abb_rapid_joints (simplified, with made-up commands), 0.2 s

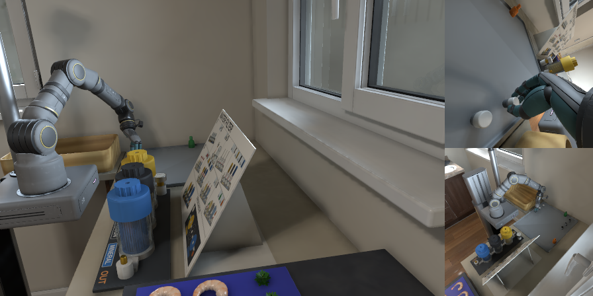R joints -69 44 -7 85 -20 82 127, 292 318 33, -18 -10 -98, 50 -87 0, 13, tips 12 24 104, 18 50 106, 3 49 105. Torso joints 502. Base. Camera 484 -1009 449, 12 95 -29, 99 -14 -5
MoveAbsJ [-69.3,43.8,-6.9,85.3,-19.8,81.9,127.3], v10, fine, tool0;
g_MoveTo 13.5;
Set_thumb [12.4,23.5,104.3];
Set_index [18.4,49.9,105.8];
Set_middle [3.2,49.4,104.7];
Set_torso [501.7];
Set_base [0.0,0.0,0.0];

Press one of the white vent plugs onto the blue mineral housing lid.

MoveAbsJ [-68.7,34.7,-8.0,92.3,-21.4,83.1,124.7], v200, fine, tool0;
g_MoveTo 0.1;
Set_thumb [12.9,31.5,102.5];
Set_index [17.8,43.4,103.8];
Set_middle [3.3,47.7,103.7];
